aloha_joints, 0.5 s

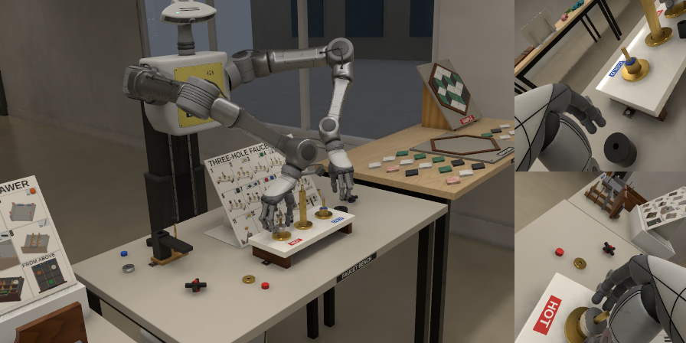R joints 88 26 -108 83 89 -92 170, 663 -142 98, 0 0 -100, -11 -99 0, 42, tips 14 20 133, 26 78 135, 6 78 135, -11 44 66. L joints 86 61 -130 112 2 -28 112, 598 212 86, 0 0 -100, -91 41 0, 61, tips 12 -12 134, 25 -90 135, 7 -90 135, -11 -43 71. Torso joints 807. Base. Camera 1693 -1121 717, -72 63 -30, 67 74 -6
[1.497, 1.068, -2.263, 1.962, 0.028, -0.495, 1.954, 0.59, 0.012, -0.012, 0.134, 0.025, -0.090, 0.135, 0.007, -0.090, 0.135, -0.011, -0.043, 0.071, 1.539, 0.453, -1.882, 1.440, 1.549, -1.602, 2.966, 0.41, 0.014, 0.020, 0.133, 0.026, 0.078, 0.135, 0.006, 0.078, 0.135, -0.011, 0.044, 0.066, 0.807, 0.000, 0.000, 0.000]

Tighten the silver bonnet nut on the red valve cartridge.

[1.499, 1.068, -2.264, 1.963, 0.029, -0.495, 1.954, 0.59, 0.012, -0.012, 0.134, 0.025, -0.089, 0.135, 0.007, -0.089, 0.136, -0.011, -0.043, 0.072, 1.587, 0.588, -2.037, 1.765, 1.093, -1.352, 2.617, 0.39, 0.014, 0.022, 0.134, 0.025, 0.079, 0.136, 0.007, 0.079, 0.135, -0.011, 0.044, 0.071, 0.806, 0.000, 0.000, 0.000]
